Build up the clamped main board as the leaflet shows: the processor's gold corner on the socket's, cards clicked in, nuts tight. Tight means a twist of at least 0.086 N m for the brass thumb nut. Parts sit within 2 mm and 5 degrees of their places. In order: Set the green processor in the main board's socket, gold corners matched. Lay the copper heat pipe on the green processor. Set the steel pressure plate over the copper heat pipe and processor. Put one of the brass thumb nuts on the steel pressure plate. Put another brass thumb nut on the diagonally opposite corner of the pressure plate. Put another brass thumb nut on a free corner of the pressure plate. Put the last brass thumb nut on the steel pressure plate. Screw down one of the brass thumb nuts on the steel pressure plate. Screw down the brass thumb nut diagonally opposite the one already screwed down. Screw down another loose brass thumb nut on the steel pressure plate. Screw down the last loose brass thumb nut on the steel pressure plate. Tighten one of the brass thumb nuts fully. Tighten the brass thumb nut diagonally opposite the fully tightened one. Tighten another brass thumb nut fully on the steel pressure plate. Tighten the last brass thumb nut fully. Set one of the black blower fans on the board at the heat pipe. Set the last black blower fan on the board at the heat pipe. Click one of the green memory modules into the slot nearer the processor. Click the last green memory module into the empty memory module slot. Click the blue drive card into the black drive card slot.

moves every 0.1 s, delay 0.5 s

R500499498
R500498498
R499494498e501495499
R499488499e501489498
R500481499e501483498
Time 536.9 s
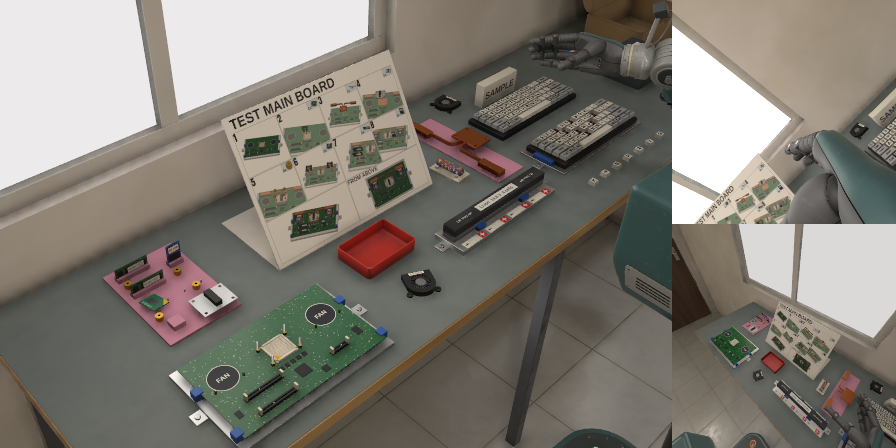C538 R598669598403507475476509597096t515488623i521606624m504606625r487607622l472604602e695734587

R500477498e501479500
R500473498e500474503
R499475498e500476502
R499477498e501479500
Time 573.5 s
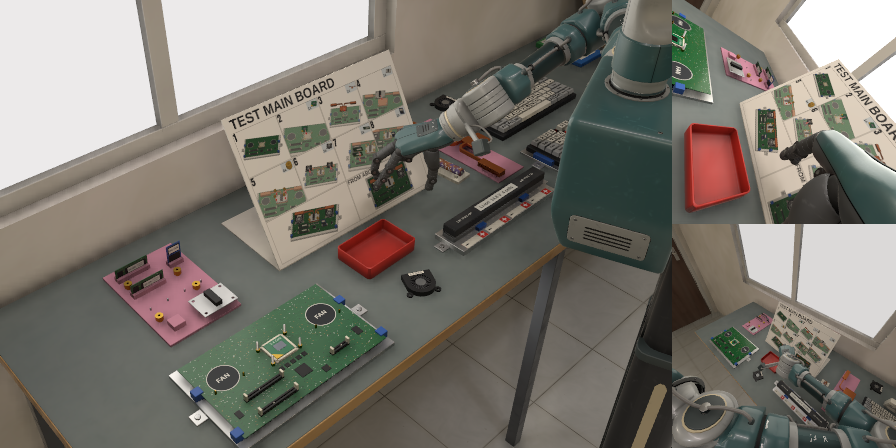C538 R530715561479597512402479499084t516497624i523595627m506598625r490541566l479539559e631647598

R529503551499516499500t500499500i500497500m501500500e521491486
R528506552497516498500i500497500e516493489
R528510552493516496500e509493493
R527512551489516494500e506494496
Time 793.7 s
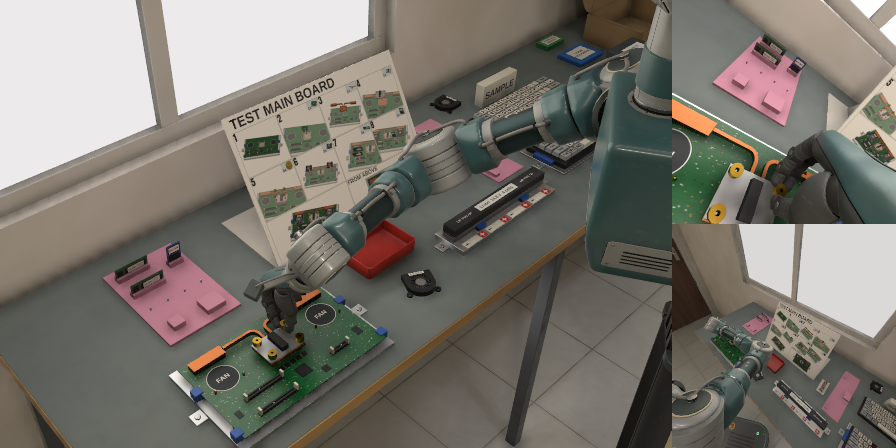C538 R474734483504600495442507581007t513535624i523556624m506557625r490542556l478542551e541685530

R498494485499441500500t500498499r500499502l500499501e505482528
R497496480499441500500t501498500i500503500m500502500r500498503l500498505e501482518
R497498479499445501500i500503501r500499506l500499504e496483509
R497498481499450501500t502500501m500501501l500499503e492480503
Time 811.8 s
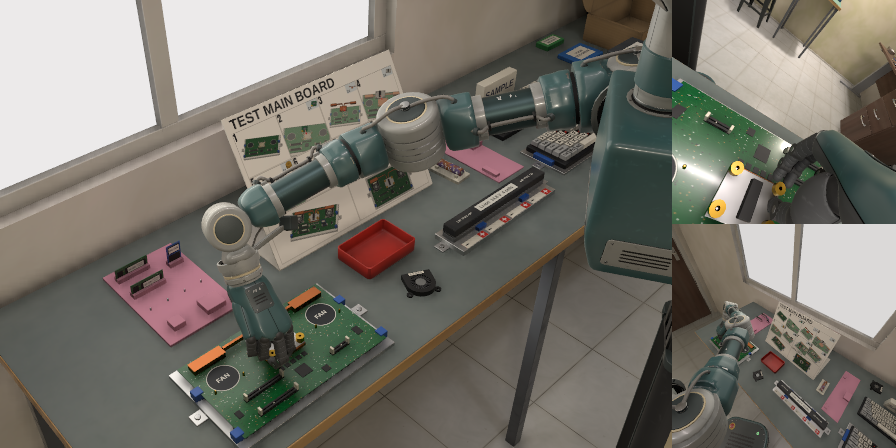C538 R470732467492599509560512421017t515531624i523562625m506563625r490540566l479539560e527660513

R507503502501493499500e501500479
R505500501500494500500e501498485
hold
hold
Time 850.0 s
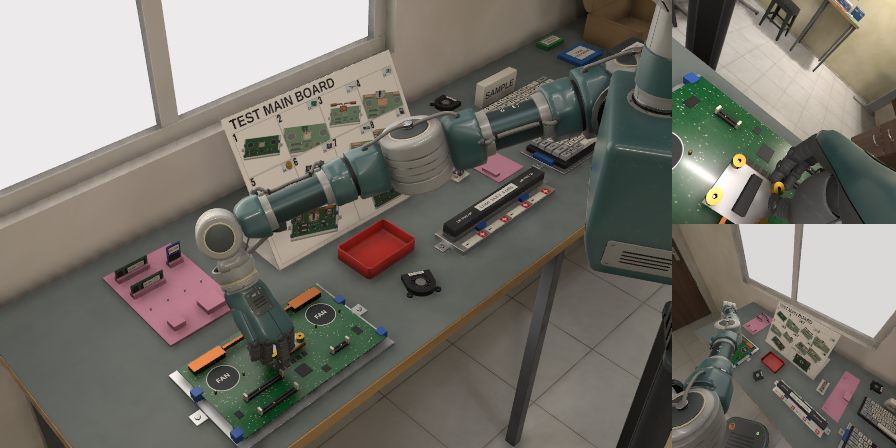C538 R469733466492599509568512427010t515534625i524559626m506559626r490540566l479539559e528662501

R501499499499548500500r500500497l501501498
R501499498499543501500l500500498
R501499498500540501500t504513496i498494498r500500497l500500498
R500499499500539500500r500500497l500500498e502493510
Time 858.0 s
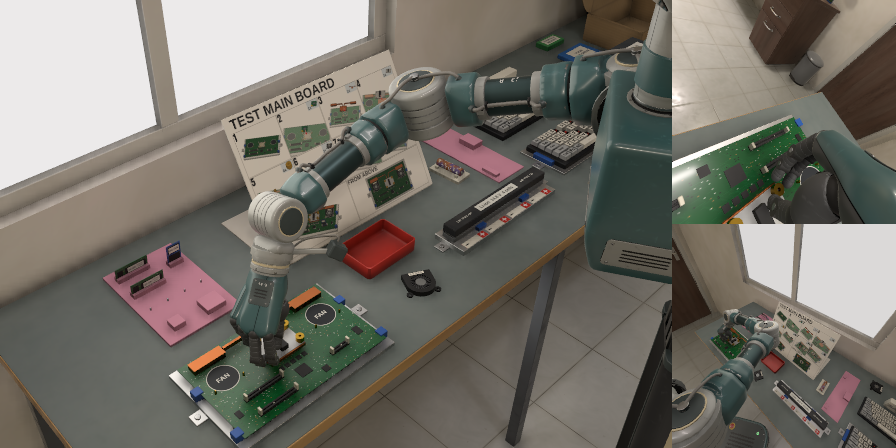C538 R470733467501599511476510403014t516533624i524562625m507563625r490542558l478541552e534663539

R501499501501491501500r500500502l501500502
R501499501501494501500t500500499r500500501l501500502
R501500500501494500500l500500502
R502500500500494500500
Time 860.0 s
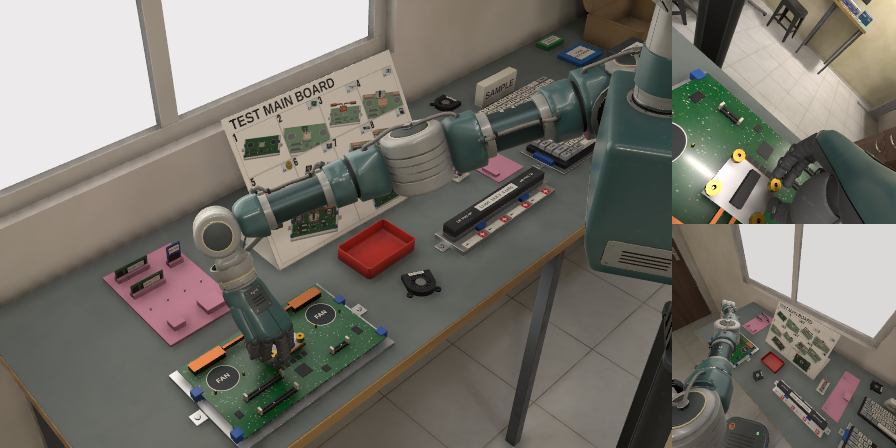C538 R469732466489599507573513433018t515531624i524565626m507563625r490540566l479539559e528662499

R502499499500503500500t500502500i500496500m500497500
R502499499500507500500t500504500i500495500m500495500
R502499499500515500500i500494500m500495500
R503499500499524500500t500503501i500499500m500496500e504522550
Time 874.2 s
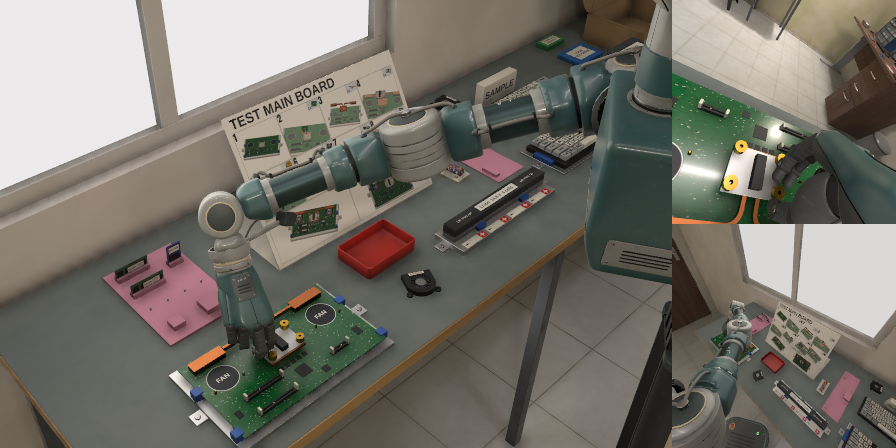C538 R464733473494599510542511410017t515530625i524562625m506563625r490540566l479539559e528664511

R501500500500528500500t501507498i500498499m500497498r500500499
R500500501500540501500t501515495i499494498m499494496r500500497l500500498
R500500501500546501500t502520493i499491497m499491495e513500549
R501499500499546501500r500500497l501500497
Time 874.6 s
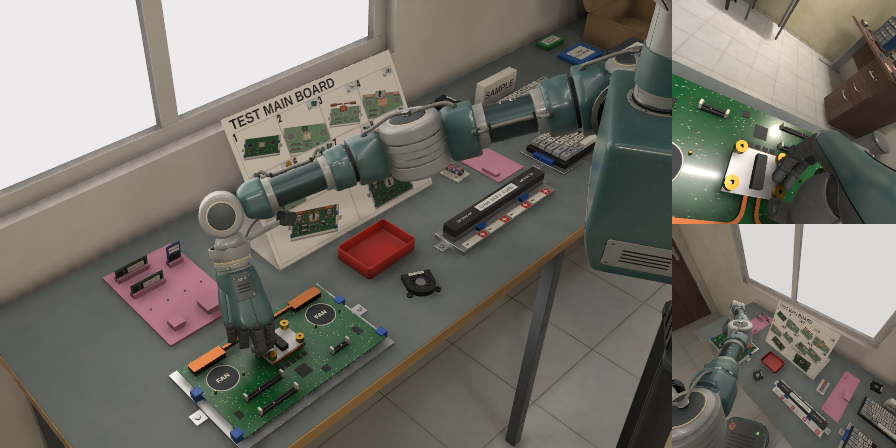C538 R463733473495599510540511409013t515531624i524560625m506559626r490540566l479539559e529664512

R500499499499543500500t504516495m500492497r500500497
R500499499499540500500l501501497
R500499499500539501500t505516495m500490496r500500497e503493512
R500500500500538501500t506516495i497492498l500500498e506507507
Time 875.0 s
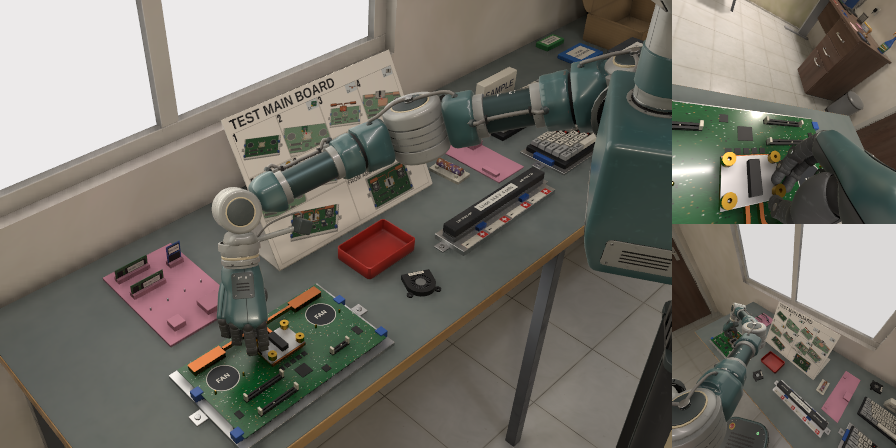C538 R463734474498599512503512401008t515534623i523557624m506557624r490540565l479539559e531666528

R500500500500540500500i497492497r499500497l500500498e509525500
R499500501500547500500t509516495r499501498e510535492
R499500502501553500500
R499500502501556501500t510516494r500501499l500501499
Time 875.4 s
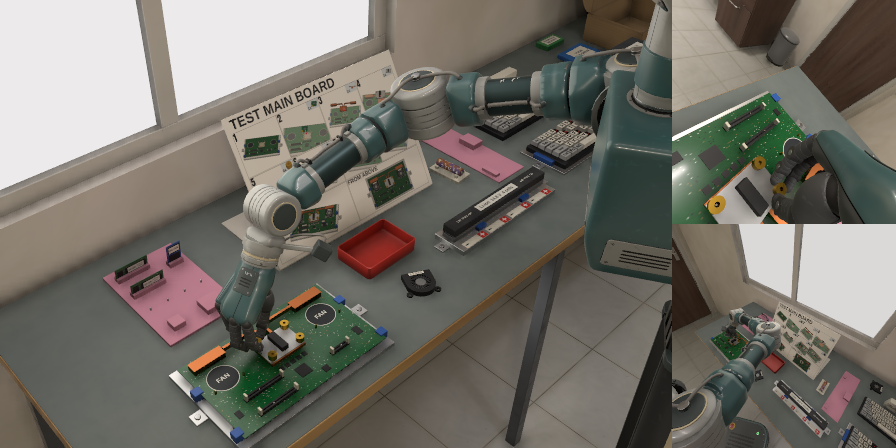C538 R463734474504600509444510417005t512536623i524556624m506557625r491540561l480539555e535663542

R500499500500556501500i498488495m500496498r500501499
R500500499500557501500
R500500497500557500500e488502454
R501499495500556500500t505515495i498492498m500497500r500501499l500501499e484489452
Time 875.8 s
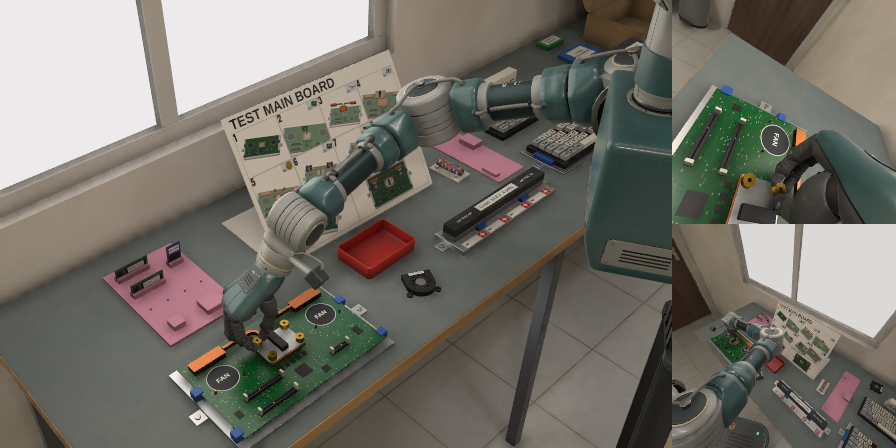C538 R463734474507600505408508462005t511537623i524556625m506557625r490540558l479540553e538670543

R501499495501556500500e484482450
R500499494501556500500r500501499e487481445
R500499495501550500500i499493498m499495498r499501499e492483448
R500499495500529500500t508510497i499495498m499495498e496489466
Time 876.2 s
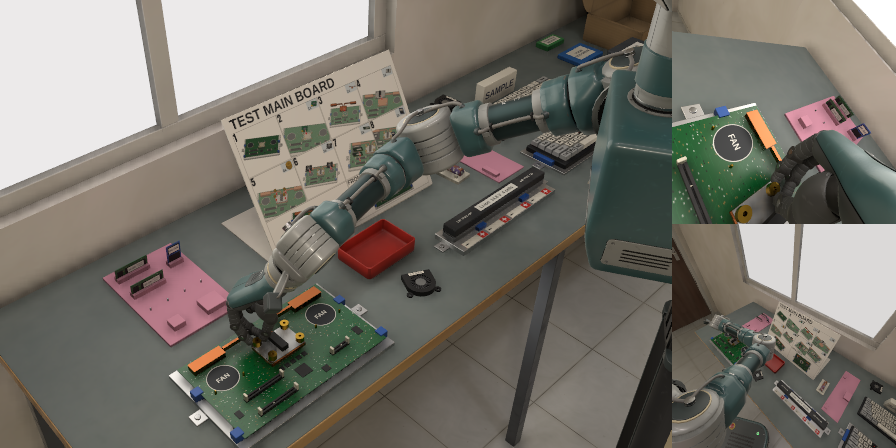C538 R463734475506600498409507540000t512539623i524556624m506549621r490541557l479541552e537677531

R499499496499510500500t509506499i499496499m499495498
Rt509501501i499499500m500495499r500501500
Rt509499501i500500501m500496499
R499500494500499500500t509499501m500497499r500500501
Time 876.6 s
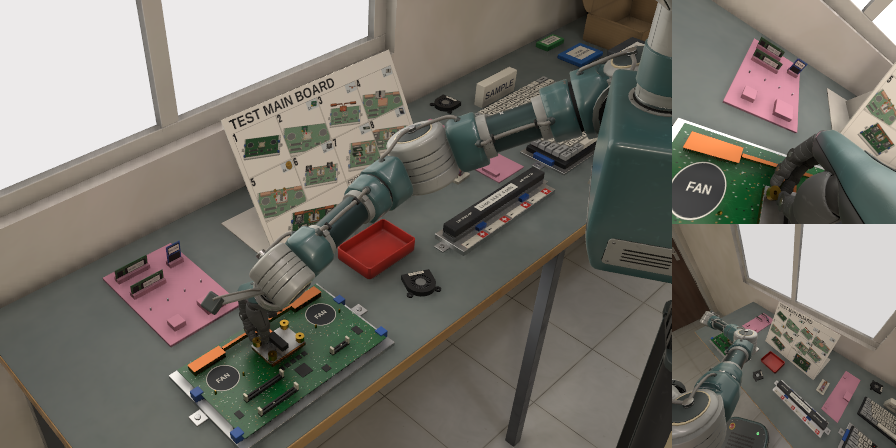C538 R464734475501600494466506594000t508541622i523553624m507551624r490542556l478541551e532673512

R499500494500496500500t509495502i501503500m499500499r500499502l501499502
R499499495499488500500t509490503i501508500m500505500r500498506l501498506
R498497495499471500500t509487504i501510501m500508500l500498505
R497495495499454500500t509485504i500508501r500499504l500499503e499495542
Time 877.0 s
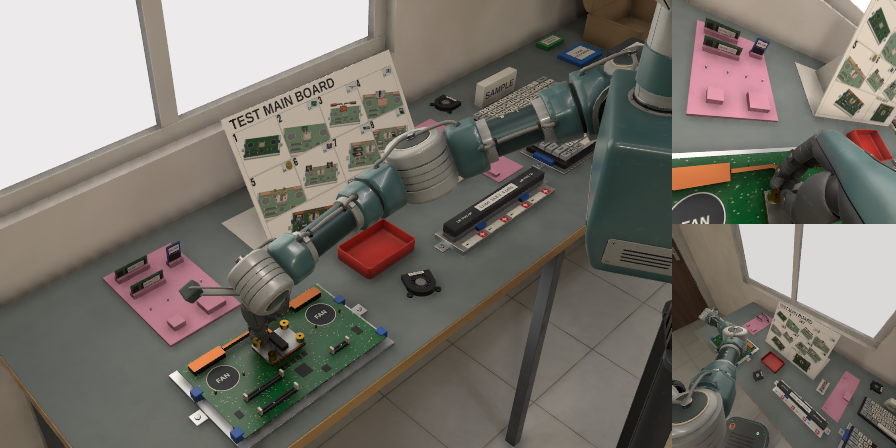C538 R464733476499600494491506599000t506544621i523552624m506554625r490543556l478542551e531670505

R498496494500443499500t510483504r500500502l500500502e501491548
R499499495500440499500t511487503r500500502e504490549
R500501497500439499500r500500502l501500502e507490548
R501499498500439499500t499501500r500500502
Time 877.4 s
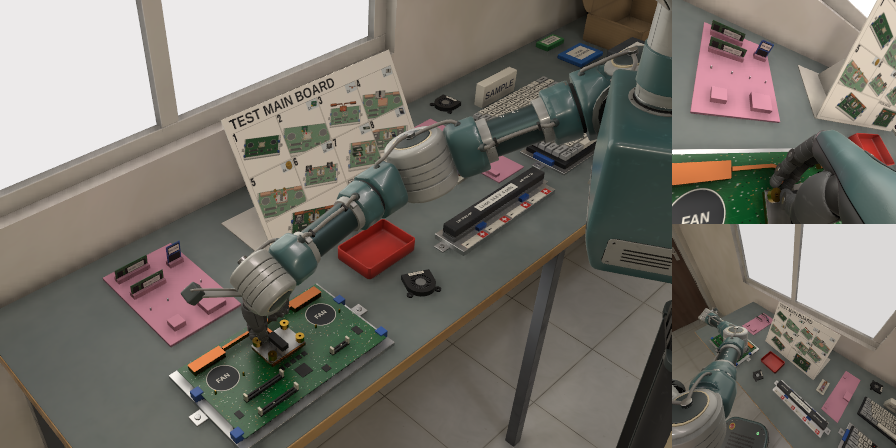C538 R464733475499600494484506599000t507544621i524555625m506557625r490542559l479540553e531670507

R502499498500439500500t497504499r500500502l500500502e509488538
R502499498499442500500t497505499l500500501e506484529
R501499498499449500500r500499501
R500499499499456500500t498501500e501488510
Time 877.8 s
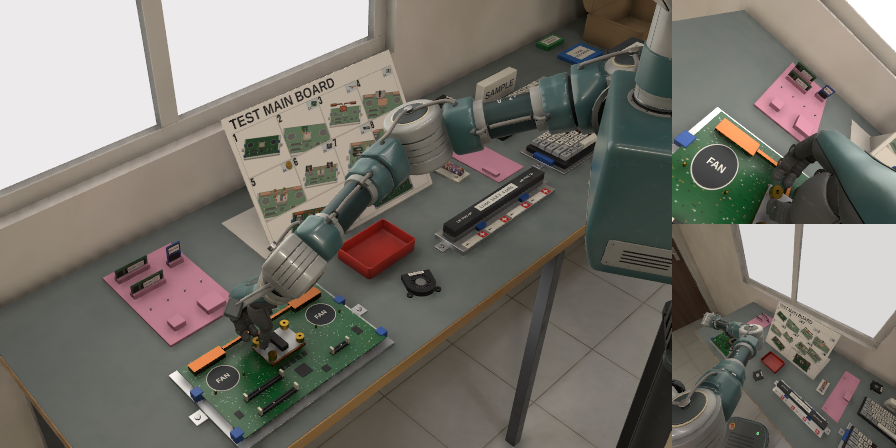C538 R463732474505600497423506563020t517528625i524563626m507563625r490541563l478539557e531668525

R501499499499460500500
R500499500500461500500
R500499499500461500500
R501500499499461500500t498497501
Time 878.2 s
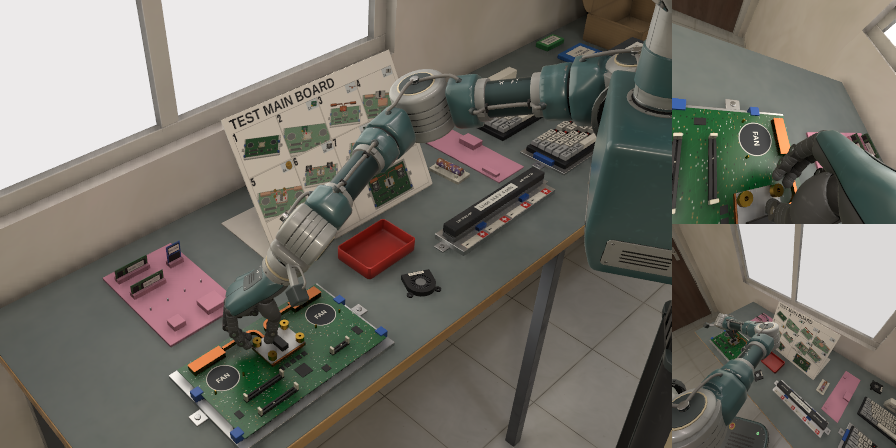C538 R463733474507600504402508484018t517530624i524563626m507563625r490541565l478539559e534663541

R501500499499460500500
R501501499500457501500t500499500
R501501498500457501500
R502502498500462500500
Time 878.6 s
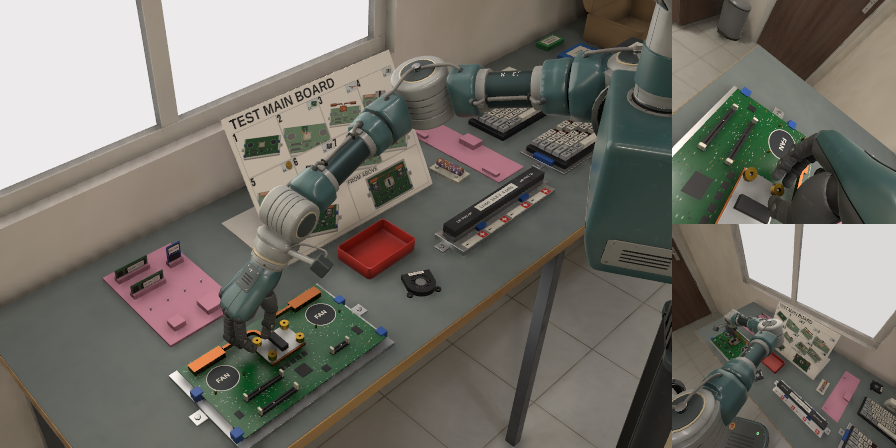C538 R463733474505599509428510432015t516533624i524563626m507563625r490540566l478539559e535660543

R502501499500468500500
R502501500501471500500
R501501500501473500500
R502501499500481500500
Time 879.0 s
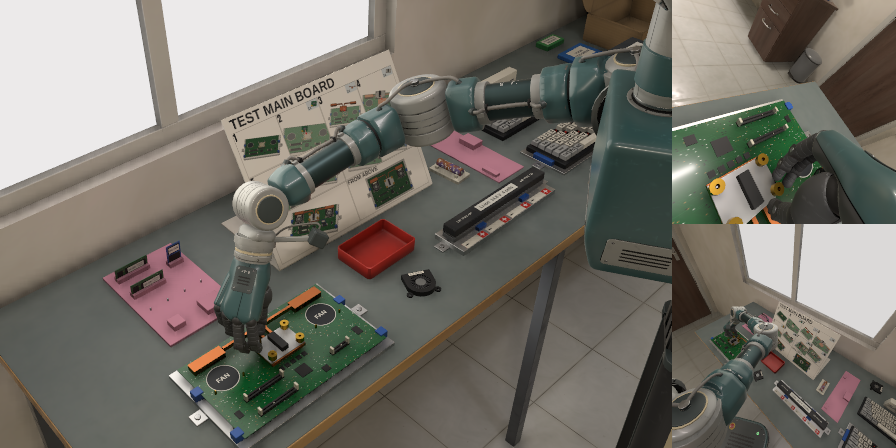C538 R463733474501599511477511403018t514530625i524563626m507563625r490540566l478539559e533665536

hold
hold
R502500501501500501500
hold
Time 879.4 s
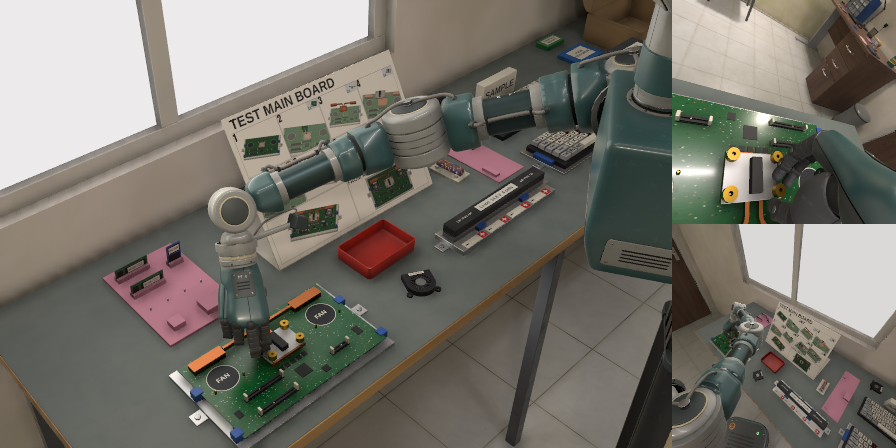C538 R463733474496599510526511404017t515531624i524563626m507563625r490540566l478539559e530665520

Ri501502500
Rt500502500i501499500m500498500
R501501501501503500500t500505500i500496500m500495500
R501500501501506500500m500495500
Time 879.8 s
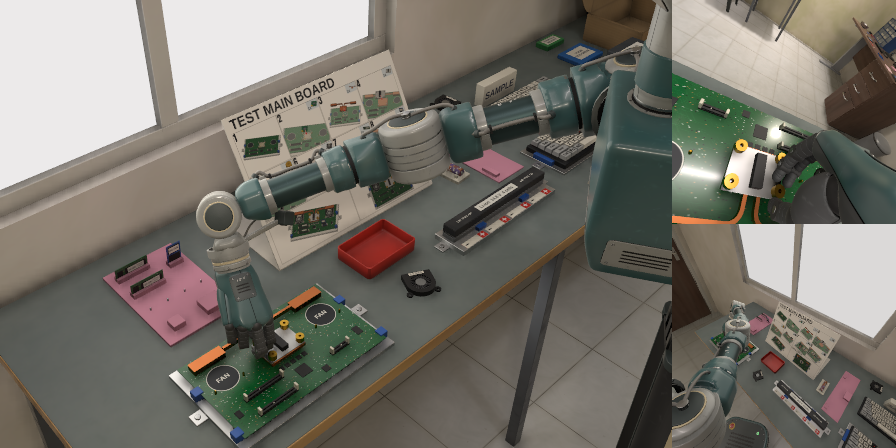C538 R463733473495599509542510410016t515531624i523562625m507563625r490540566l478539559e528664509

R501501501500513501500t501500500i500495500m500495500
R501501500500522501500t501504499i500499500m500499499e505505540
R501500500500534501500t501512496i499498499m499496498r500500498l501500498
R500500501500544500500t502519493i498495497m499493496r500500497
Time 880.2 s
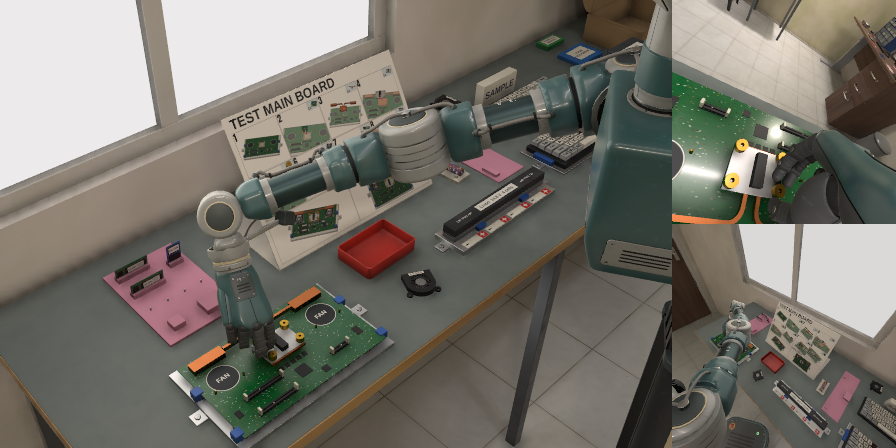C538 R463733474495599510542511410016t515531624i524562625m507563625r490540566l478539559e528664510

R501500500499547501500t503519493i498494497m499492496r500500497l501500497e511498545
R500500499500544501500i498492497m500491496r500500497
R499499499500542501500r500500497l501500498
R499500499499541500500r500500497l500500498e504493515
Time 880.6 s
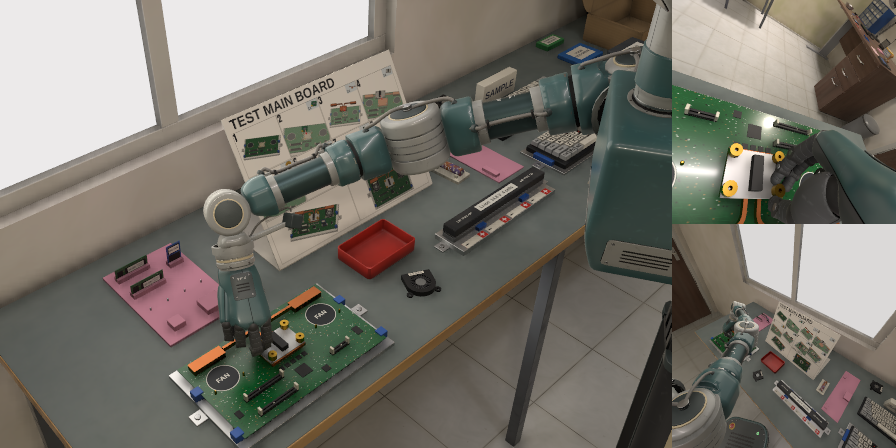C538 R463734474496599511525511404010t515533625i524557625m507558626r490540566l478539559e530665520

R500500500499540500500t506517494r500500497l500500498e507508510
R500500500500542500500e511527503
R500499501500546501500t509517494m499492496r500501497l500501498e511535495
R500499501500549501500i498490496m499495497
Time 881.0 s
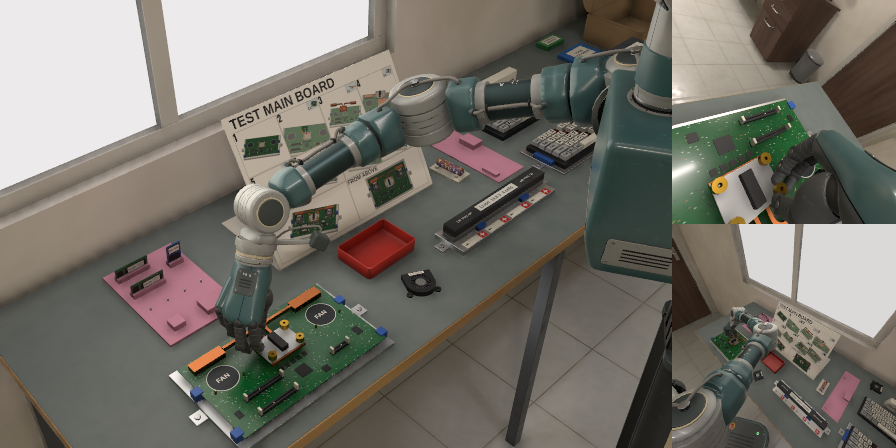C538 R463734474501599511464511407006t513537623i523557624m506558625r490540562l479539556e534664539

R500499500500550500500
R500499498501537500500t510513496i498488496r500501499l500501499
R501499496501517500500t506515495i499490497m500498500l500501499
R501499496r500501499l500501499
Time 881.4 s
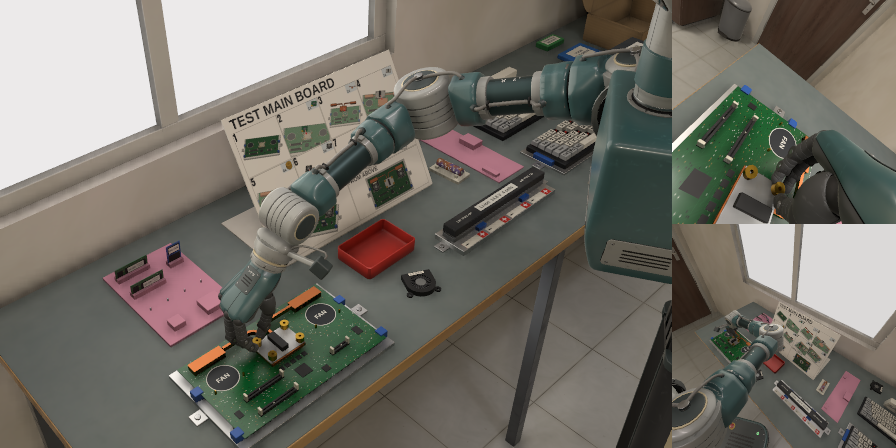C538 R463734474506600507419509442004t510538623i523558625m507555624r490540559l479539554e537667544

R501499496500500500500m500497499r499501499l500501499
Rt507515495i498490497m500496499
hold
R501500496500498499500t507512496i498493497m500498499r500501501l500499501
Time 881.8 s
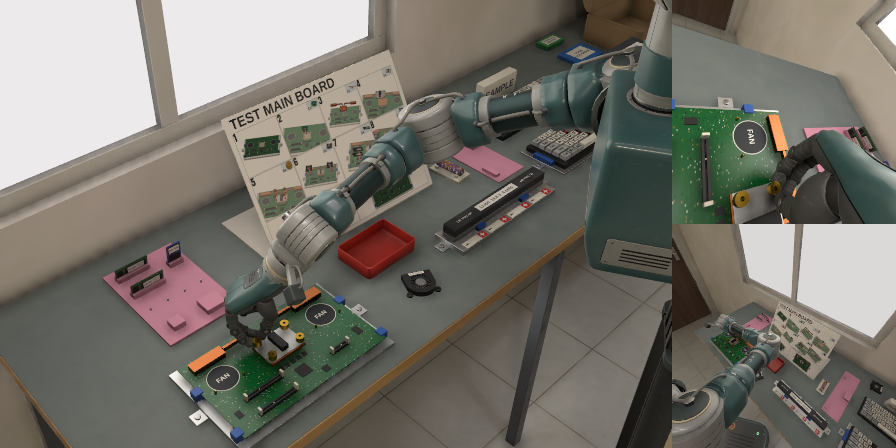C538 R463734475507600502400507502000t510540622i523558625m506551621r490541557l478541552e539675539

R501500496500494499500t506502499i499499499m500504501r500499504l500500503
R502496496501483499500t506492501i500505500m500510502r500498508l501498507
R502491496501470499500t506491502i500506501m500510503r500499505l501499504
R506488497500460499500t507491502i500505500m500507501r500500503l500499502
R513490500500455499500r500500502l500500502e503485521
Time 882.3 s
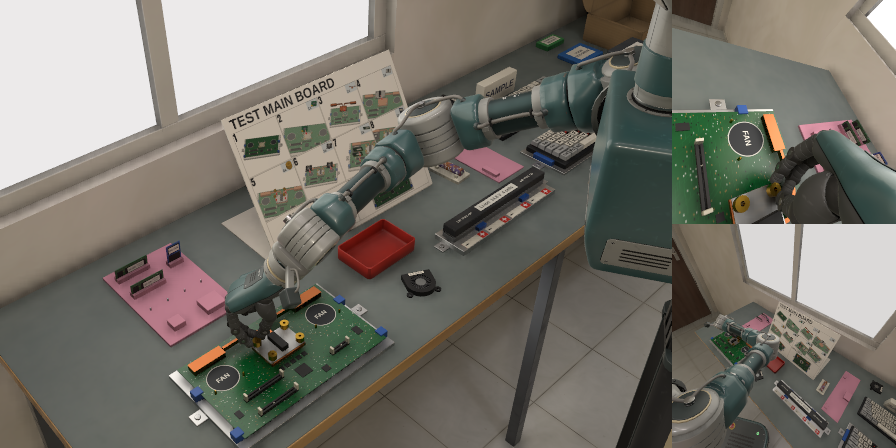C538 R463734475506600501400506506000t509541623i524556625m506552623r490542556l478542551e538675538

R522493502500453500500t500498500i500501500m500501500e505487522
R530497503500452500500t499500500r500500502
R534500504500452499500t499501500i500499500r500500502
R535500503500452499500l501499501
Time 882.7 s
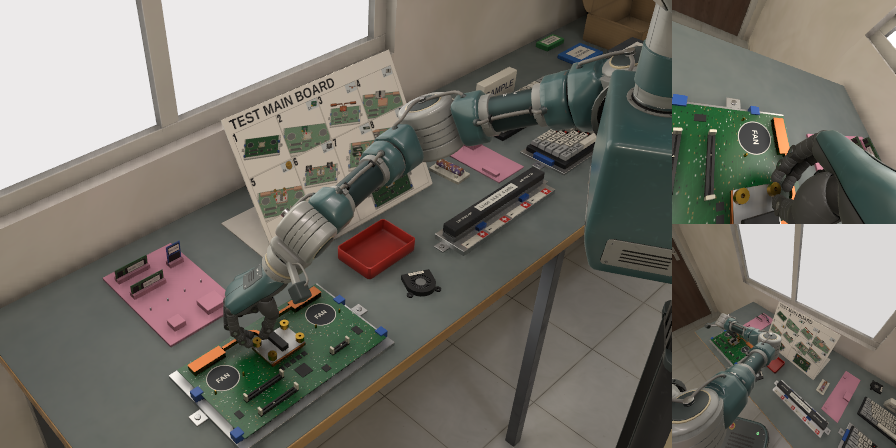C538 R463732474507600504402507483011t513534624i524561625m506560625r490540563l478540557e539673541

R526503502500452499500
R514507500500452498500
R504509498500452498500
R502510498501453499500
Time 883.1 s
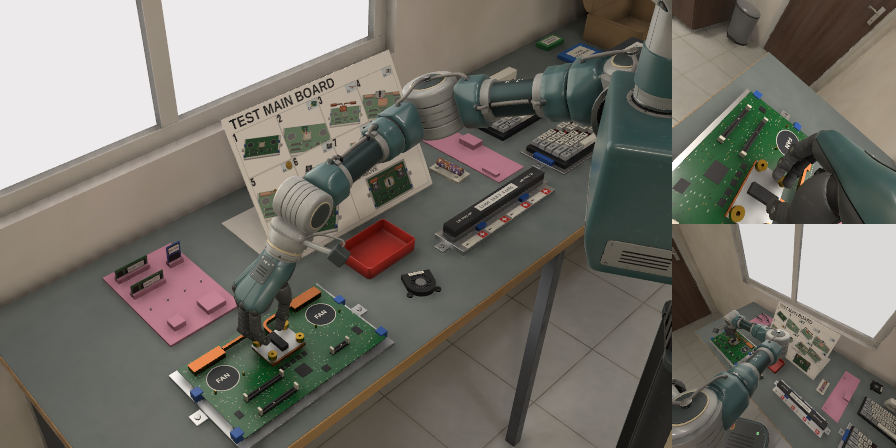C538 R471730475503600509433509426018t516530625i524564625m506563625r490541565l478540558e541669550

R502507499500466500500
R502503499500484500500
hold
hold
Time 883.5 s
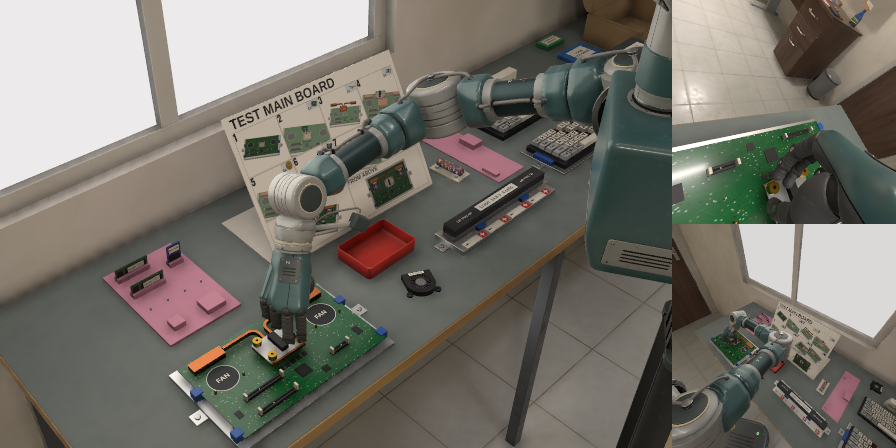C538 R480731477498599511494511401017t515531625i524563625m506563625r490540566l479539559e541670549

hold
hold
R500500499
R499500498
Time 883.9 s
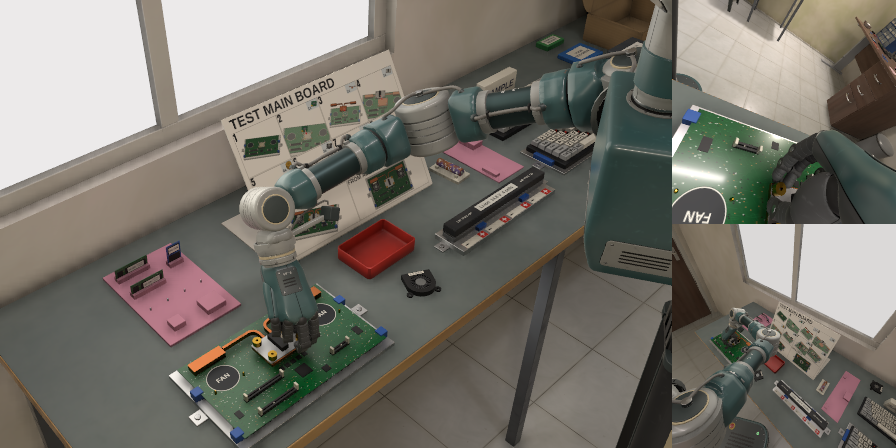C538 R481734476495599510541511409017t515531625i524563625m506563625r490540566l479539559e536671539

hold
hold
hold
R501500499500502500500t500505500i500496500
R501499499500506500500t500506500i500495500e501498504
